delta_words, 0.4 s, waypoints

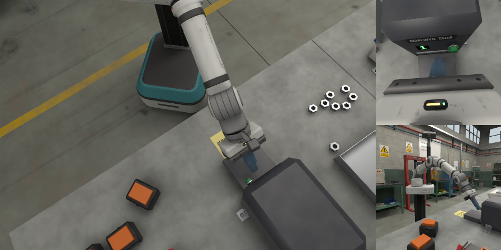R 107 759 167, 34 79 -51, -84 1 -55, 0. Camera 1698, -9 93 37, 100 10 0

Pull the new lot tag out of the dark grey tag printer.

R right 12 down 23 near 4 tipaway 0 open 1
